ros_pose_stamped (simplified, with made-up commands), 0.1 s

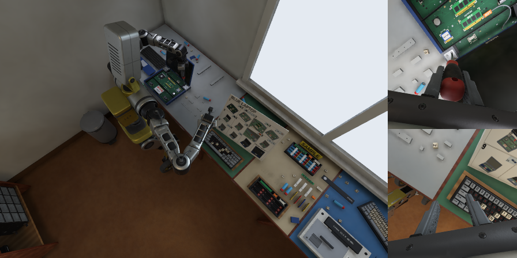R 303 -356 173, 16 20 -97, 76 -65 0, 48. L 443 92 191, -1 2 -100, 67 74 0, 32. Base. Camera -53 -726 1268, 23 34 -91, 79 -61 -2
right_pose: {position: {x: 0.3035, y: -0.3564, z: 0.1730}, orientation: {x: -0.900, y: -0.417, z: -0.117, w: 0.057}}
right_gripper: {position: 0.0478}
left_pose: {position: {x: 0.4429, y: 0.0915, z: 0.1910}, orientation: {x: -0.362, y: -0.932, z: -0.006, w: 0.008}}
left_gripper: {position: 0.0316}
base: {forward: 0.0000, left: 0.0000, turn_left: 0.000}

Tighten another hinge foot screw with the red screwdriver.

right_pose: {position: {x: 0.3037, y: -0.3563, z: 0.1727}, orientation: {x: -0.900, y: -0.417, z: -0.117, w: 0.057}}
left_pose: {position: {x: 0.4431, y: 0.0905, z: 0.1915}, orientation: {x: -0.141, y: -0.990, z: -0.004, w: 0.009}}
left_gripper: {position: 0.0294}
